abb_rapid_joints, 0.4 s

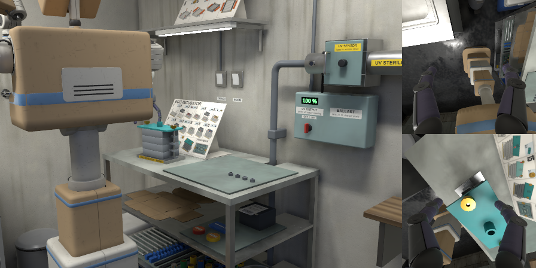R joints 106 6 123 67 63 27 -49, 463 -481 181, -1 0 -100, -43 -90 0, 103, tips 0 -61 146, 0 59 147. L joints 142 1 -128 82 -62 55 -103, 431 124 398, 1 0 -100, -1 -100 0, 126, tips 0 75 146, 0 -74 147. Torso joints 637. Base. Camera -1263 429 458, 80 -58 -18, -59 -81 -1
T_ROB_R: MoveAbsJ [105.7,5.8,122.6,67.2,63.4,26.5,-49.4], vmax, fine, tool0;
T_ROB_R: g_MoveTo 103.4;
T_ROB_R: Set_thumb [0.0,-60.6,146.3];
T_ROB_R: Set_index [0.0,59.4,146.6];
T_ROB_L: MoveAbsJ [141.6,1.1,-128.3,81.9,-61.5,54.5,-103.3], vmax, fine, tool0;
T_ROB_L: g_MoveTo 126.1;
T_ROB_L: Set_thumb [0.0,74.5,146.0];
T_ROB_L: Set_index [0.0,-74.1,146.5];
Set_torso [636.7];
Set_base [0.0,0.0,0.0];

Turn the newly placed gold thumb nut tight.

T_ROB_R: MoveAbsJ [105.4,7.2,121.9,66.9,63.8,26.3,-50.6], vmax, fine, tool0;
T_ROB_R: g_MoveTo 104.0;
T_ROB_R: Set_thumb [0.0,-61.6,145.9];
T_ROB_R: Set_index [0.0,59.9,147.0];
T_ROB_L: MoveAbsJ [141.5,1.1,-128.3,81.8,-61.6,54.6,-103.2], vmax, fine, tool0;
Set_base [-0.1,-0.1,0.0];
